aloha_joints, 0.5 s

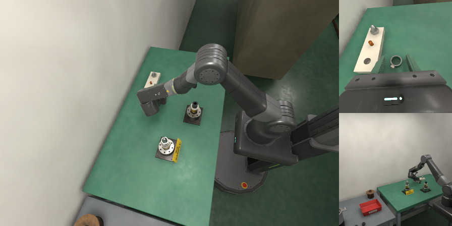R joints -4 59 64 120 -72 118, 659 -111 901, 6 -82 -57, -100 -7 0, 58. Torso joints 467. Base. Camera 416 417 1683, 17 -45 -88, -96 -26 -6
[-0.068, 1.027, 1.111, 2.097, -1.261, 2.053, 0.53, 0.467, 0.000, 0.000, 0.000]

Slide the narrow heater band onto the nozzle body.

[-0.050, 1.069, 1.112, 2.083, -1.219, 2.088, 0.53, 0.467, 0.000, 0.000, 0.000]
